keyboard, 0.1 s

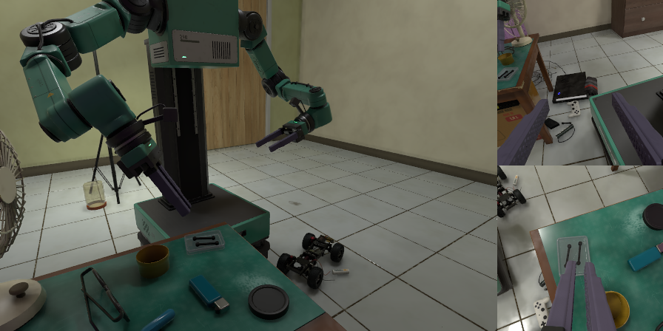R -124 225 476, 51 86 6, 11 0 -99, 10. L 53 198 860, -83 37 -41, -42 5 90, 80. Camera 318, 0 29 96, 100 1 0

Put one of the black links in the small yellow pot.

R> f8 L> f9
